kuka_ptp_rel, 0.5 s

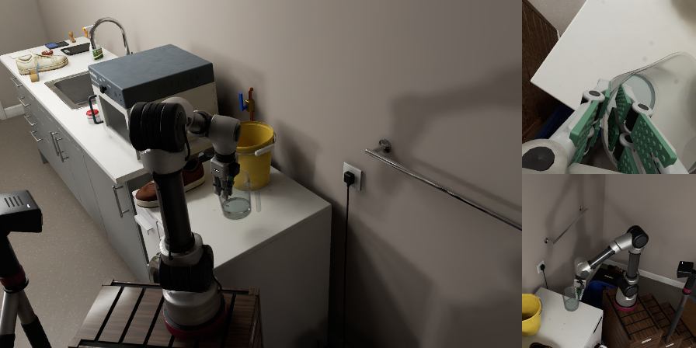R joints 0 -7 130 12 49 108, 616 -109 202, 14 15 -98, 91 -41 7, 10. Camera -628 -450 1089, 83 14 -54, 13 -99 -5

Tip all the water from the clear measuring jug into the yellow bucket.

PTP_REL {A1 -1.34, A2 10.21, A3 -17.15, A4 -15.48, A5 11.89, A6 4.18}
GRIP(0.3)
